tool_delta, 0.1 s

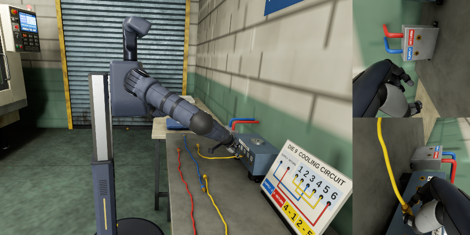R 365 518 1110, 68 73 5, -6 0 100, 4, tips 16 34 124, 16 60 125, 7 45 63, -10 43 55, -22 43 50. L 187 438 1449, 9 70 71, -99 1 12, 20, tips 15 -23 124, 15 -71 126, 6 -44 74, -10 -40 66, -22 -39 60. Base. Camera 1459, 1 27 96, 100 -3 0

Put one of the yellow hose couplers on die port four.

R498503503500500500496t500511497i502488496m500500500r500499501l500500500 L500500500500500500499t500500500i500500500m500500500r500500500l500500500 B500500500
